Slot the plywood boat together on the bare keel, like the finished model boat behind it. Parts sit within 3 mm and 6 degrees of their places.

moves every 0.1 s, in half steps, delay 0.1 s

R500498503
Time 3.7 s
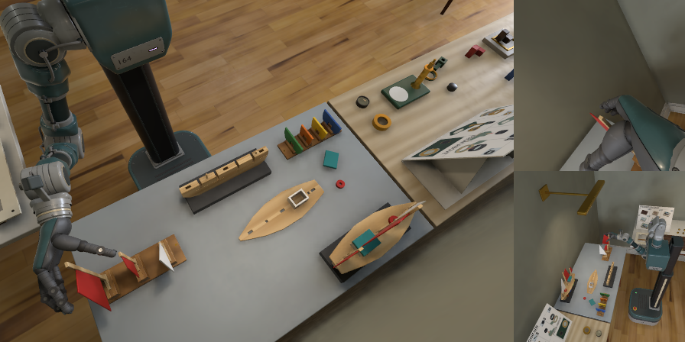C563 R429657269583528451450499414096t515488623i521606624m504606625r487607622l472604602e370698369

hold
R498488507
R493468514
R487442519
R483422526
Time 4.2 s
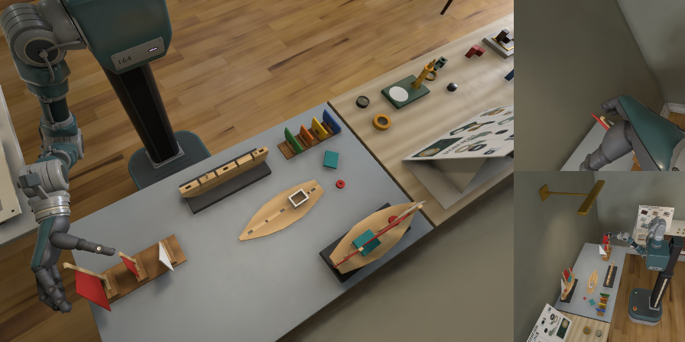C563 R428654270583528451450499414096t515488623i521606624m504606625r487607622l472604602e369698368

R480412528
R478410530e481472436
R481420527e483470438
R484434525e486472445
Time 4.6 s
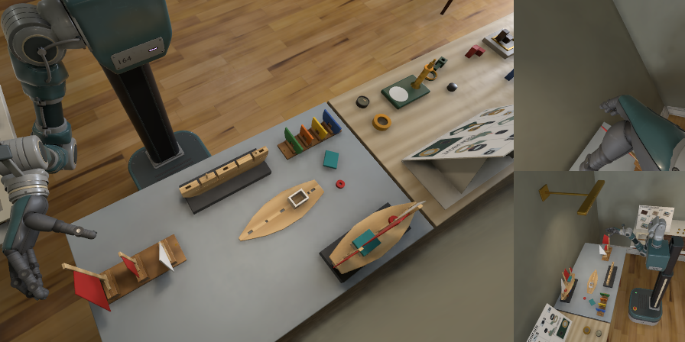C563 R423636276582529451449499414096t515488623i521606624m504606625r487607622l472604602e367692354

R492456518
hold
R501494504
hold
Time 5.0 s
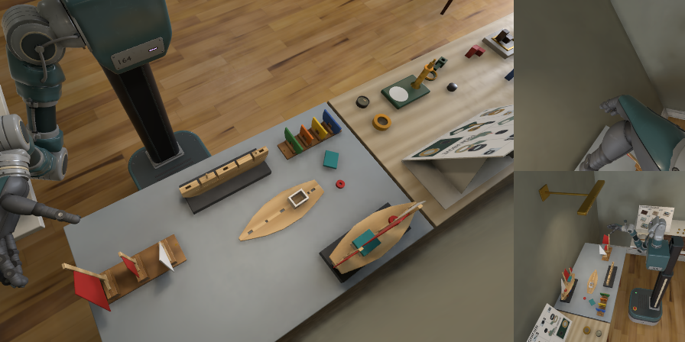C563 R422629278582529451449499414096t515488623i521606624m504606625r487607622l472604602e366690349

hold
hold
hold
R501498504
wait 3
B498503500
B494511500
B487523500
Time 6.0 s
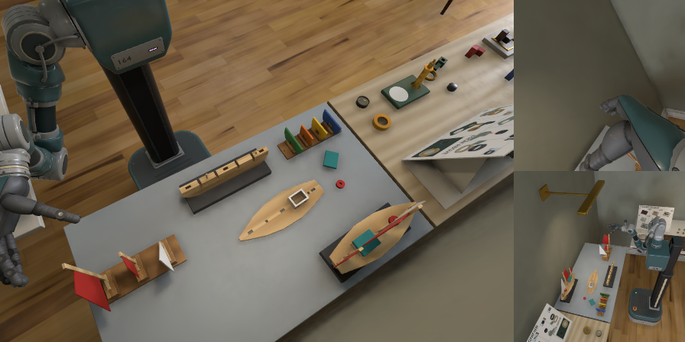C563 R422629278583529451449499414096t515488623i521606624m504606625r487607622l472604602e366690349

B479536500
B473546501
B469553501
B467557501
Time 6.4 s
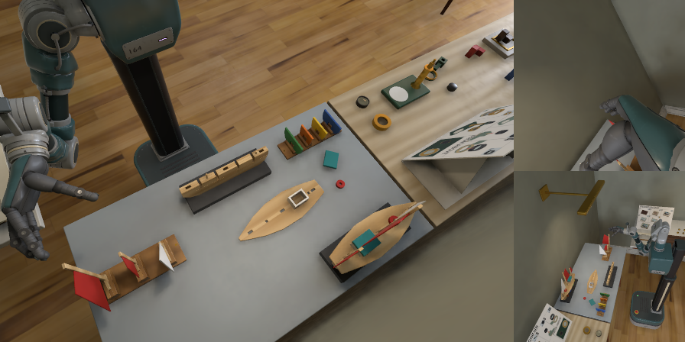C563 R428629292583529451450499414096t515488623i521606624m504606625r487607622l472604602e373690362

B466558500
B468555500
B471549500
B476541501
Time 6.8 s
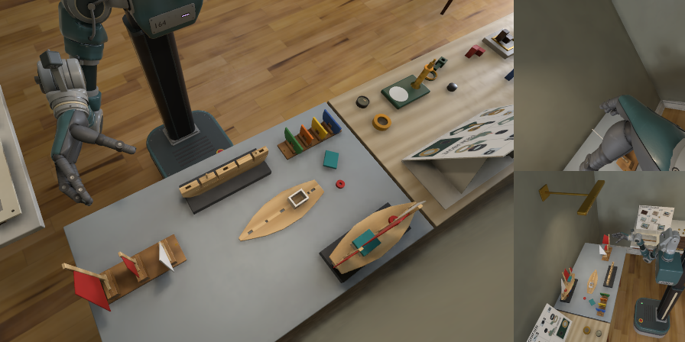C563 R442628319583529451450499414096t515488623i521606624m504606625r487607622l472604602e387690391

B482531501
B490519500
hold
hold
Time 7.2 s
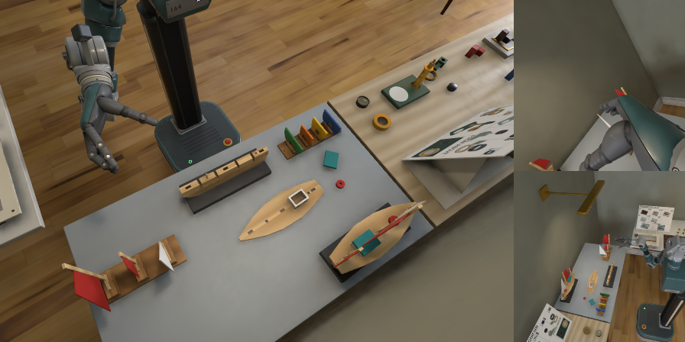C563 R448628331583529451450499414096t515488623i521606624m504606625r487607622l472604602e392690401

hold
R503498503
hold
hold
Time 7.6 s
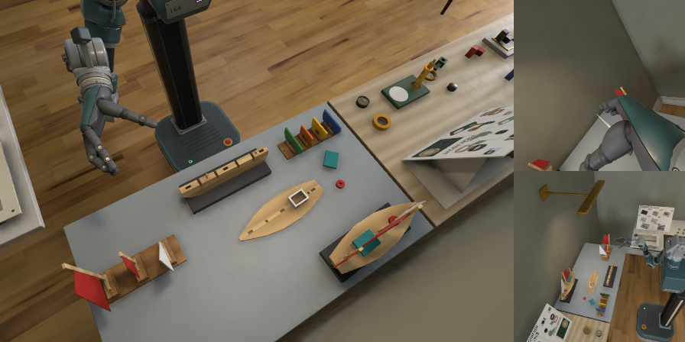C563 R447629329583529452450499414096t515488623i521606624m504606625r487607622l472604602e392690400

hold
hold
hold
Rm500497500
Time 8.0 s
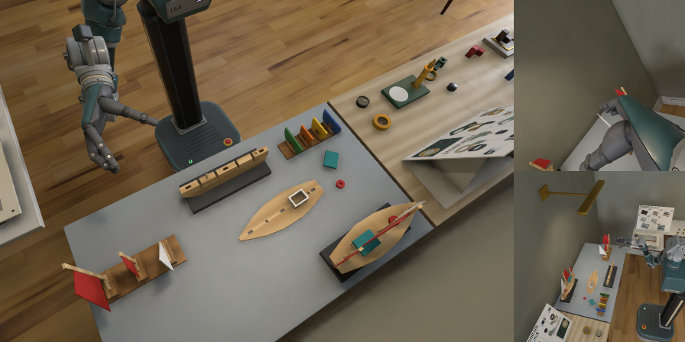C563 R448628330583529452450499414096t515488623i521606624m504606625r487607622l472604602e392690400

Ri498500500m500480498r500487501l500497502
Ri496500500m500453483r500460494l502476507
Ri495500500m502443459r502438468l506444494
Ri496500500m502459454r503447450l507438465
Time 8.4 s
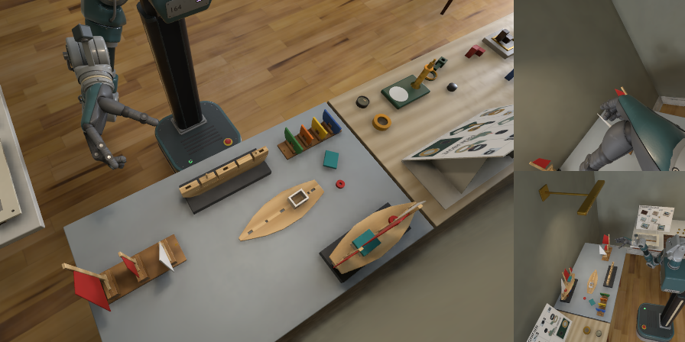C563 R448628330583529452450499414080t515488623i518606624m504561609r487567615l474578609e392690400

Rm502483466r502474452l505460454
Rr501495472l502489463
Rm500499495l500500487
Rr500500498l501500497
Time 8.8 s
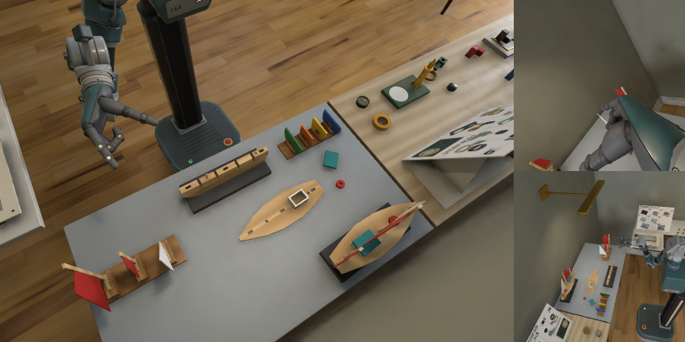C563 R448628330583529452450499414071t515488623i515605624m506544576r490540568l479539563e392690400

R504498505m500500499r500500499l500500498
R514496504498496501500l500501497
R531494505497488505500e509498489
R551492506494482511500e518496481
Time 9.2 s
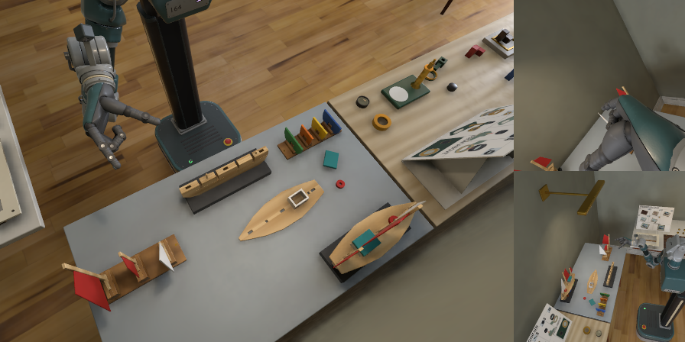C563 R451628330584529454453498412071t515488623i515605624m506544574r490540566l478539560e393689399

R572490512491476514500e526494475
R590488517486468518500e530490468
R606484524483462520500e536486463
R620478533479456524500e543478455
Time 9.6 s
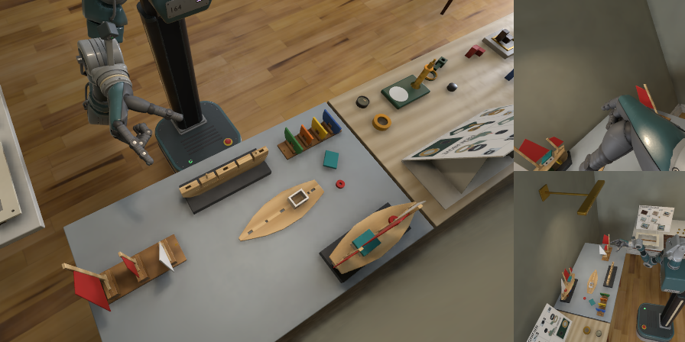C563 R465627333587535467469487406071t515488623i515605624m506544574r490540566l478539560e398688394

R630476545471452528500e547472451
R637474555465448530500e552468447
R640474568460444533500e555460444
R642476580455442534500e556450443
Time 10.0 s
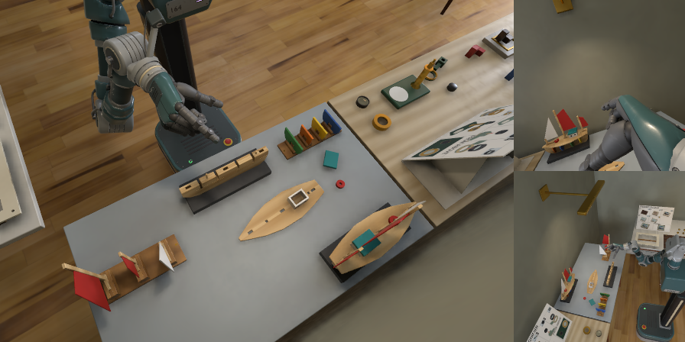C563 R495622344586550490512462408071t515488623i515605624m506544574r490540566l478539560e411680381

R639480591450442536500e557444444
R633488599445444538500e556436445
R622496603440444537500e553430448
R611506602437444537500e550426451
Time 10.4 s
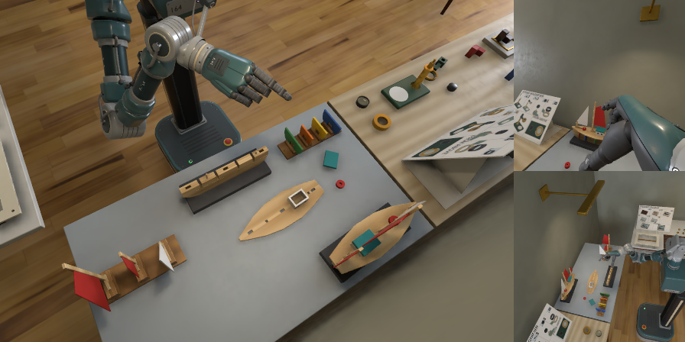C563 R518621361574568499551444435071t515488623i515605624m506544574r490540566l478539560e420671373

R599514597435446536500e548422455
R586522589435450536500e545418460
R573532577437454534500e540416467
R560538565438456533500e534416472
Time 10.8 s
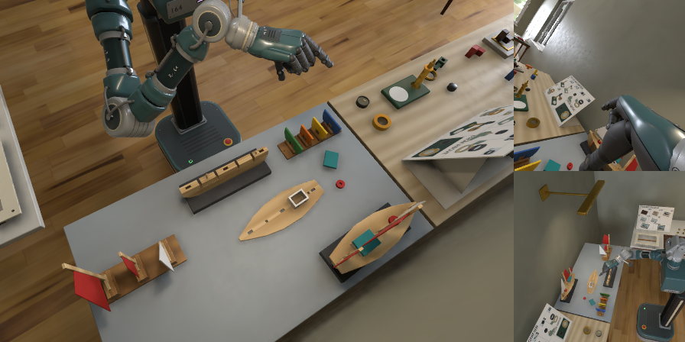C563 R536625379556582488581443486071t515488623i515605624m506544574r490540566l478539560e430656364

R548542548440460532500e527420476
R539542535444464528500e524422482
R530542522449470527500e519426486
R523538511456474526500e519438491
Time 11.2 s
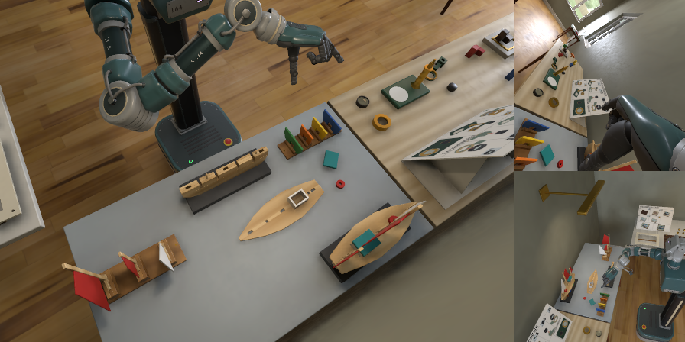C563 R545634387544584468589464528071t515488623i515605624m506544574r490540566l478539560e437639359

R517532504462478523500e516442494
R511528498468482518500e510452496
R507522496474488513500e506462498
R505514496482490510500e504472499
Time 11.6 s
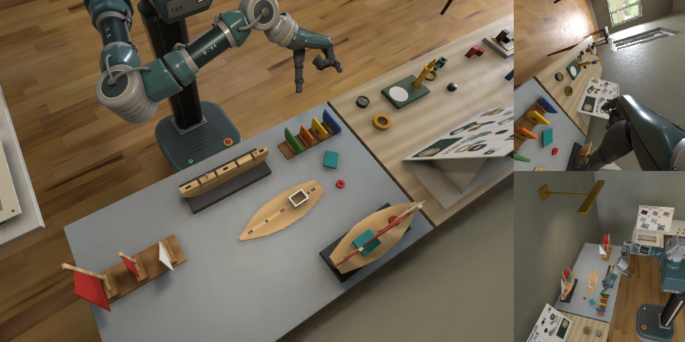C563 R548641385538578450587489548071t515488623i515605624m506544574r490540566l478539560e440625357

R503508497488494508500e506482500
R502504499e499492498
hold
hold
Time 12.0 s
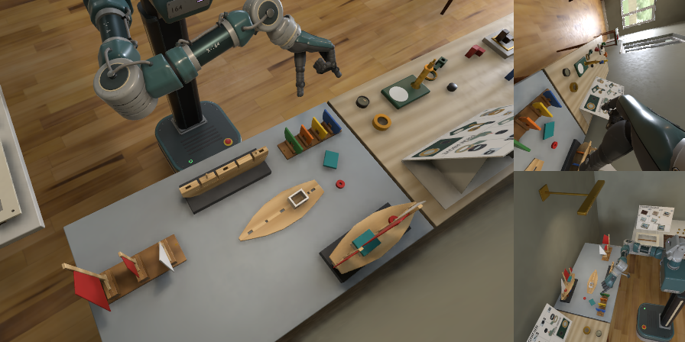C563 R548642384536577447586494551071t515488623i515605624m506544574r490540566l478539560e441623357

hold
R501510504t500503501i500492502
R501520504t500509502i500486502
R501528504t500511501i500484501
R501528502t500511501i500488500
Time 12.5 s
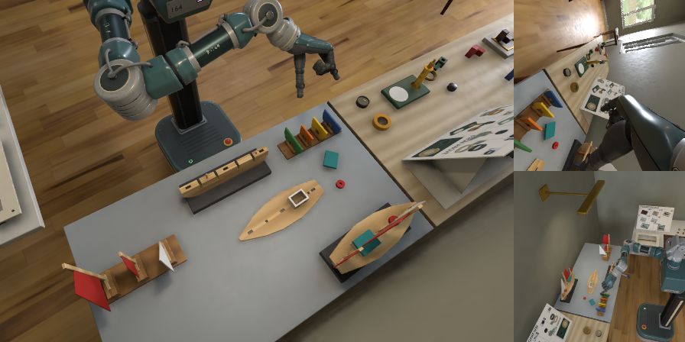C563 R548644385536577447586494551065t515491624i515598626m506544574r490540566l478539560e441624357

R501530502t500510500i500490500
R500530503t500510500i500488500
R501528504t500510500i500489500
R500526503t500510500i500489500
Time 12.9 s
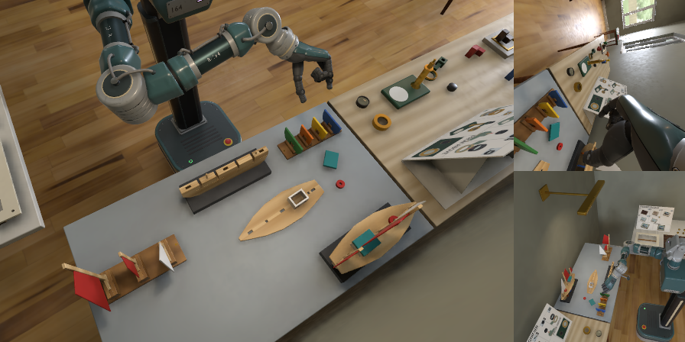C563 R548650385536577448586494551044t515504625i515583626m506544574r490540566l478539560e440628358

R500528503t500509500i500488500
R500530503t500509500i500489500
R501528502t500509500i500494500
R501528502t500510500i500496500
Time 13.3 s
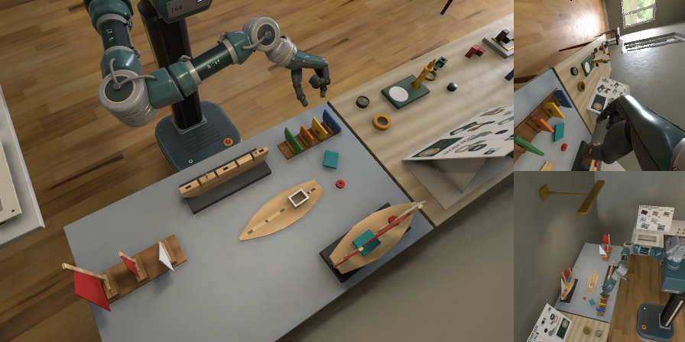C563 R548656385536577448586494551025t515516625i516568626m506544574r490540566l478539560e439631358

R501528502
R500528503t500510498i501488497m500500499r500500499l501500499
R500528503499500498500t500502500i500499500m501500500r500500501l501500500
R500528503t500503500i499502500m500500501r500500501
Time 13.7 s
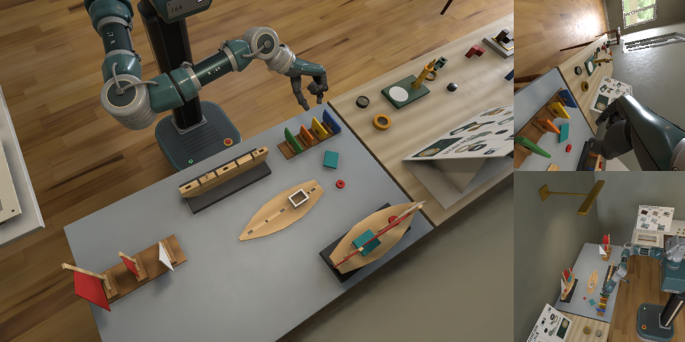C563 R548662384536577448586494551012t515526625i516563625m506544574r490540566l478539560e439635358

R501528502m500500501r500500501
R501528502
R501528502
R501528504
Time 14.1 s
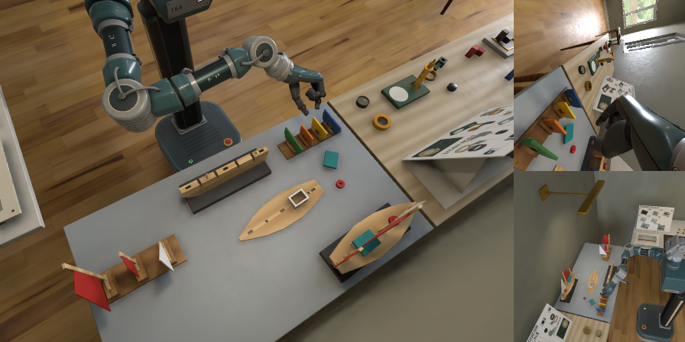C563 R548667384537576447586494551010t515528625i515564625m506544575r490540566l479539560e438639359

R501528504
R501528504
R501528504
R501528504
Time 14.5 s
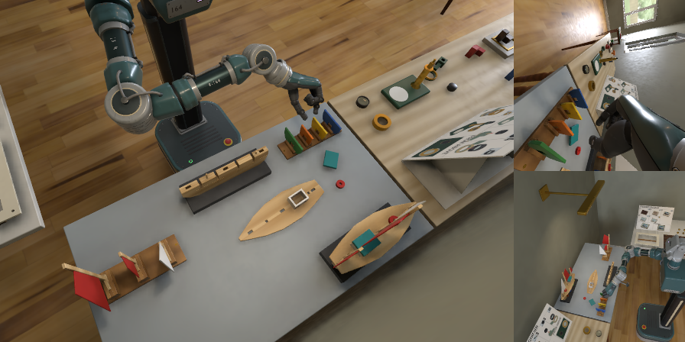C563 R548674385537576447586494551010t515528625i515565625m506544575r490540566l479539560e437643360

R503528503
R503528503500502500500e497512503
R501528504
R501528504
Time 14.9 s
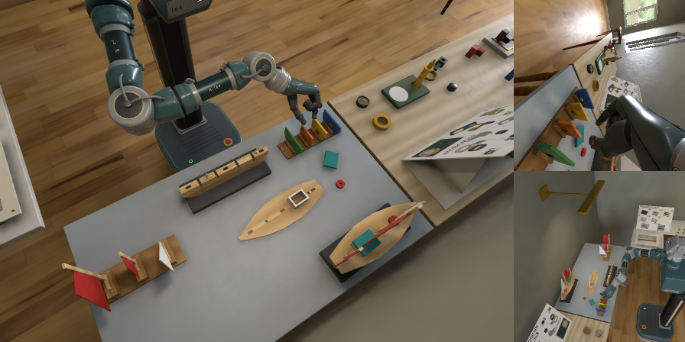C563 R548680385537577447586494551010t515528625i515565625m506544575r490540566l479539560e437646361

R501528504
R503526503
R501516504
hold
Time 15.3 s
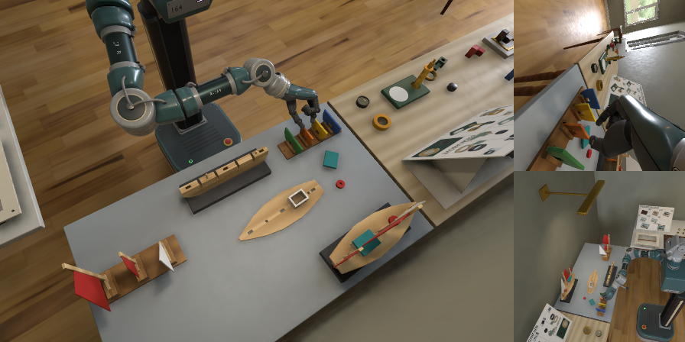C563 R549685385537577447586494551010t515528625i515565625m506544575r490540566l479539560e437649362

hold
R501500502
hold
R501506502
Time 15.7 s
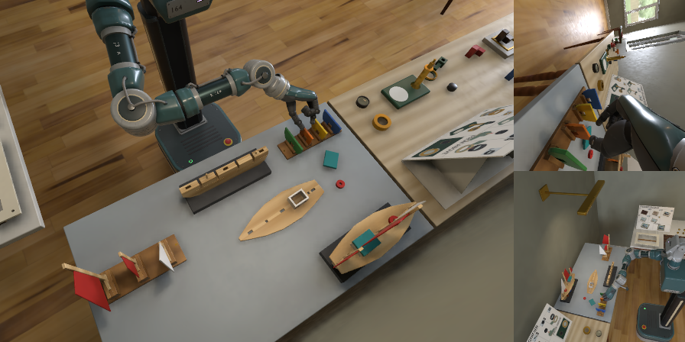C563 R549686385537577447586494551010t515528625i515565625m506544575r490540566l479539560e437649362

R501516502
R501524502
R503522500502498499500
R502520499
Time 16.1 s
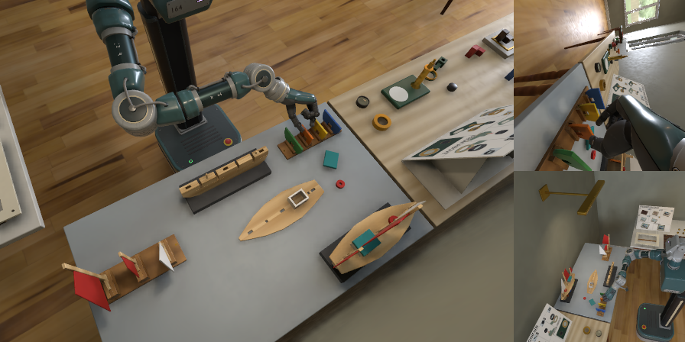C563 R549689385537577447586494551010t515528625i515565625m506544575r490540566l479539560e437651363

R500520497500500500500
R502516499
hold
hold
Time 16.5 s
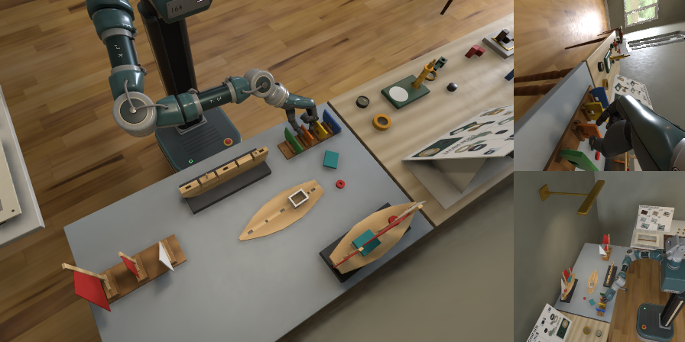C563 R549692384537577448586493551010t515528625i515565625m506544575r490540566l479539560e436653364

hold
Rt499504500i500497500
Rt500506500i501495500
Rt500506500
Rt500506500i500495500
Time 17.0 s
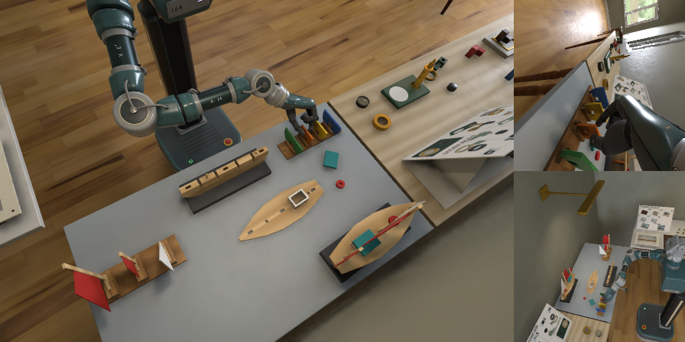C563 R549692384537577448586493551005t515532625i516561626m506544575r490540566l479539560e436653364

Rt500505500i500495500
Rt500505500i500495500
Rt500505500i501494500
Rt500502499i501497499
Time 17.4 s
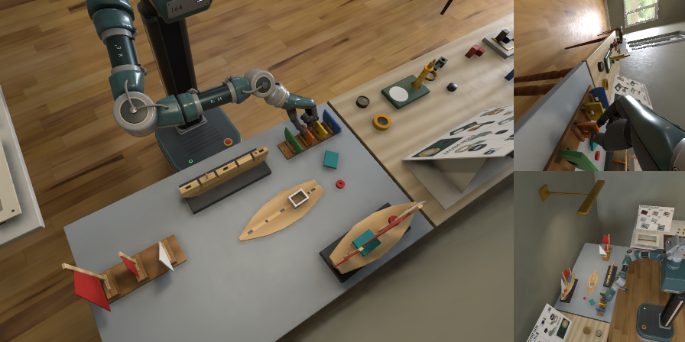C563 R549692384537577448586493551000t515538625i516557626m506544575r490540566l479539560e436653364

Rt500505498i501494498m500500499r500500499l500500499
Rt501510496i502491496m500500497r500500497l500500497
Rt501513496i501489496
R500496503t501512496m500500497r500500497
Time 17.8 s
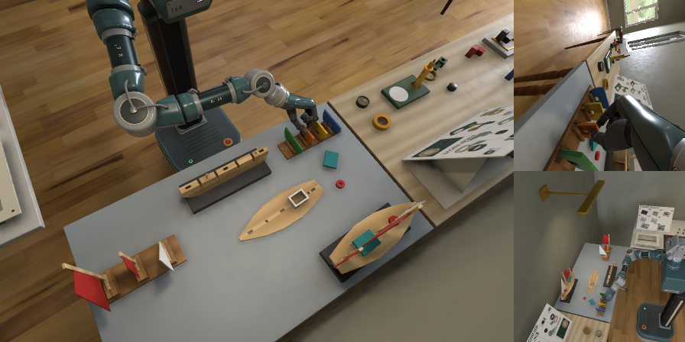C563 R549692384537577448586493551000t515539624i517555626m506544573r490540565l479539558e436653364

R500492503m500500497r500500497l501501497
R500484503i502488496m500500497
R500478503m500500497r500500497
R500472503m500500497r500500497l500500498
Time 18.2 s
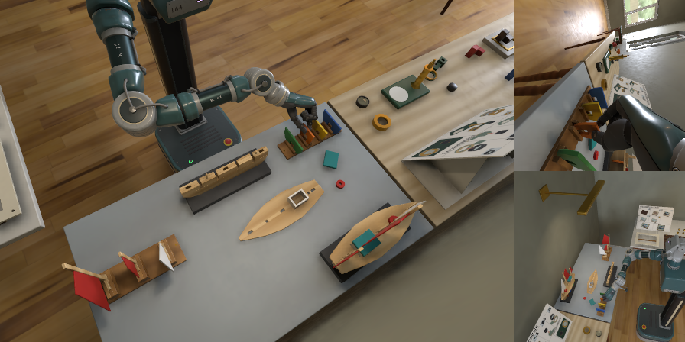C563 R549690384537577448586493551000t515539624i516555626m506544569r490540561l479540555e436651363

R498468501
R489458496t502511496m500500497r500501497l500500498
R472446490
R449438478m500500497l500501498e449456473
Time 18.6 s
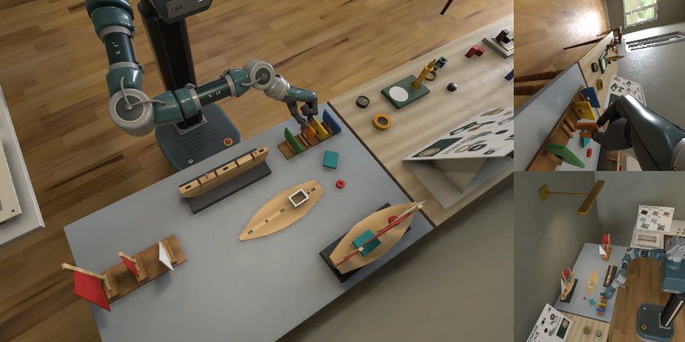C563 R548683384537577448586493551000t515539624i516555626m506544566r490540558l479540553e436648362

R428436470e425450470
R413440459500500500500m500501498r500501499e408450474
R408448456e399454482
R405454450e387458490
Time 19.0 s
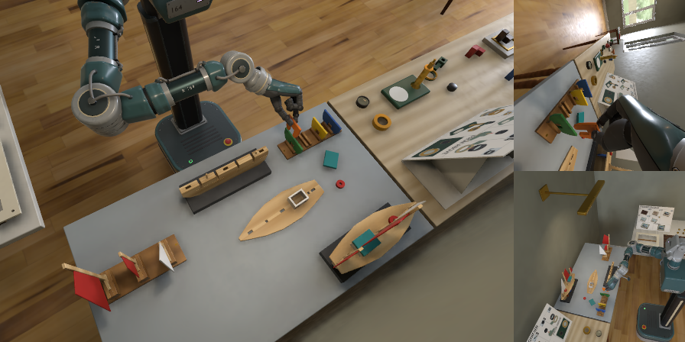C563 R530670375538577448586493551000t515539624i516555626m506545564r490542557l478541551e417637356

R406462447500500500500m500500499r499501499l500501500e385458500
R404468446e383460510
R403470444e384462520
R403476444500500500500e383460528
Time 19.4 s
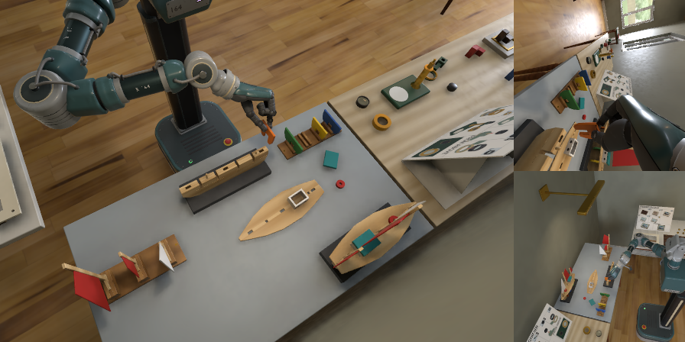C563 R513663365538577448586492551000t515539624i516555626m506545563r490542556l478542551e399631356

R405480440
R405486440
R403490439
R405496437
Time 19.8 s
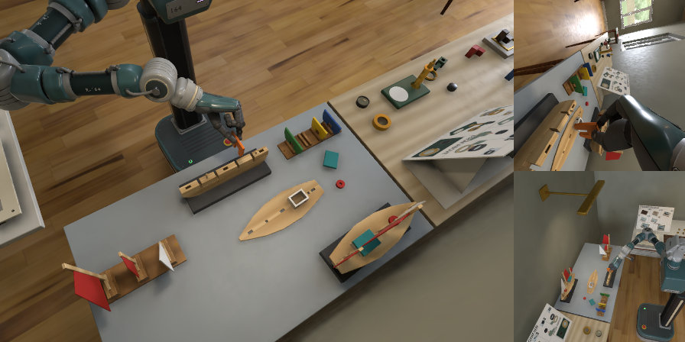C563 R494660352538577448586492551000t515539624i516555626m506545563r490542556l478542551e377624363

R406504439500500500500
R418520447
R433532458
R458542473
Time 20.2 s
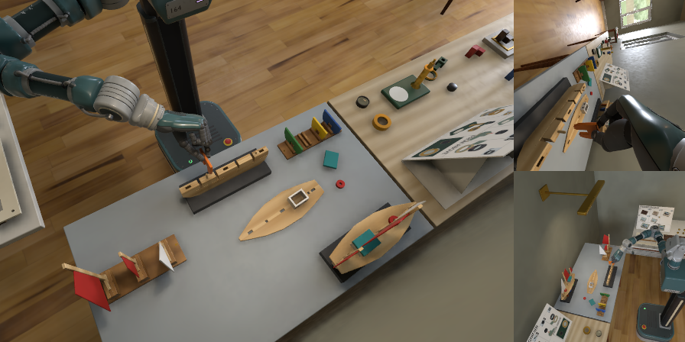C563 R476662340538577448586491551000t515539624i516555626m506545563r490542556l478542551e361622373

R480546486500500500500
R496542498
R500532503
R501516504
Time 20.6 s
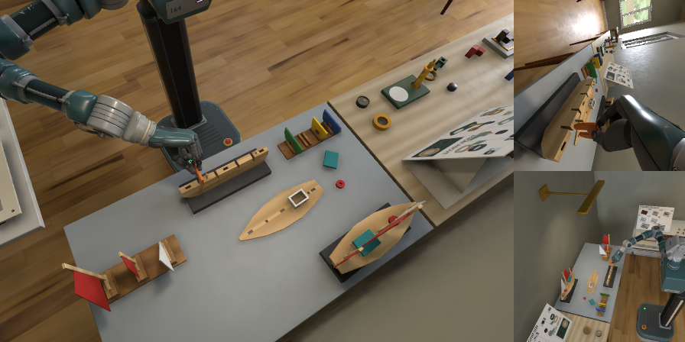C563 R471671337538577448586491551000t515539624i516555626m506545563r490542556l478542551e358623376

R501504504
hold
hold
R497502503502500496500
R494506502502500490500
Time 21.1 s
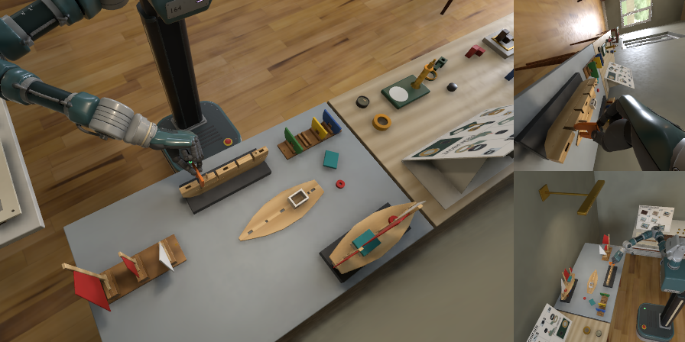C563 R471672337538577448586491551000t515539624i516555626m506545563r490542556l478542551e358624376

R494510502
R500514503
R503520503
R503524503
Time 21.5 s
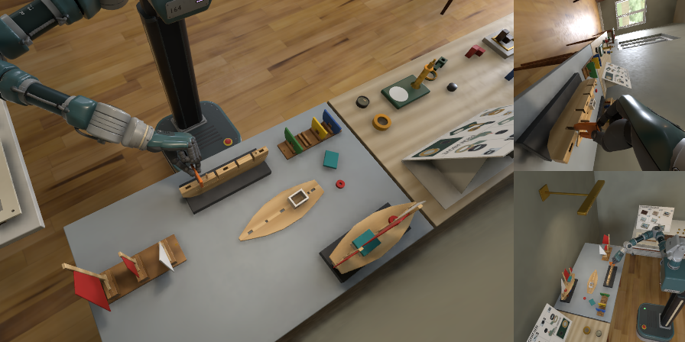C563 R470674337542575449585487551000t515539624i516555626m506545563r490542556l478542551e357624377

R500524503
R500524503
R501518502
R503514503e503498497
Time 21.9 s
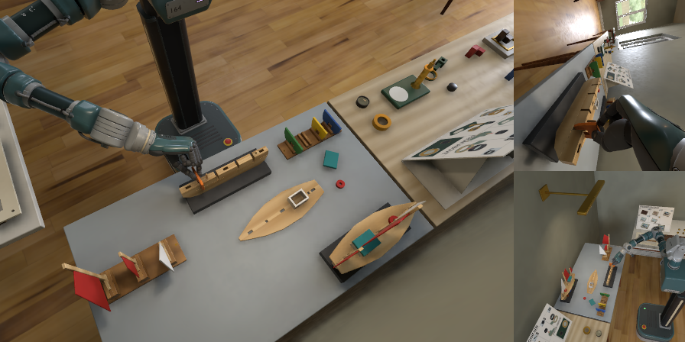C563 R470678337542575449585487550000t515539624i516555626m506545563r490542556l478542551e357625377

R503510503
R503510503
R501510504
R500510503
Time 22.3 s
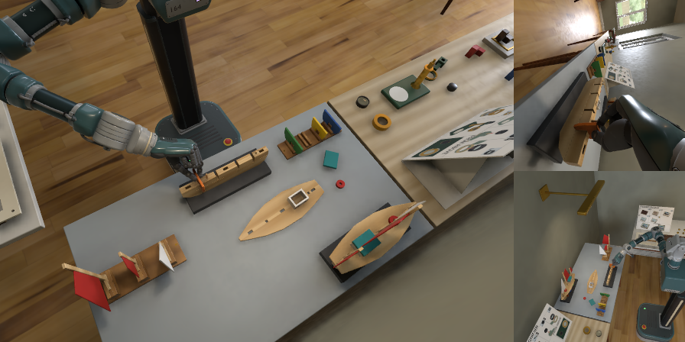C563 R471681337542575449585487551000t515539624i516555626m506545563r490542556l478542551e358625376

hold
R501504502
hold
R503500503
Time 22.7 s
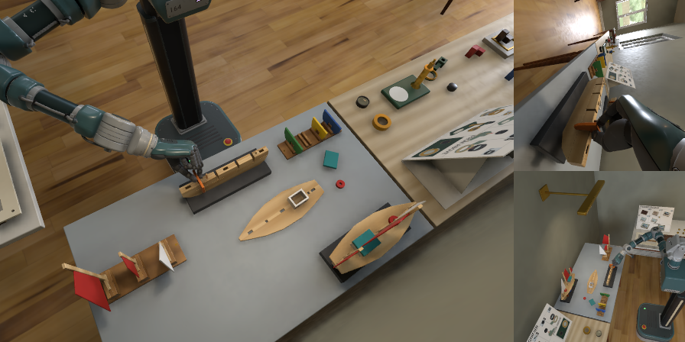C563 R470682337542575449585487551000t515539624i516555626m506545563r490542556l478542551e358625376

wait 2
Rt502506498i501494498
Rt500501500i500499500
Rt500499500i500501500
Rt500499500i500502500
Rt500498500i500502500
Rt500497500i499503500
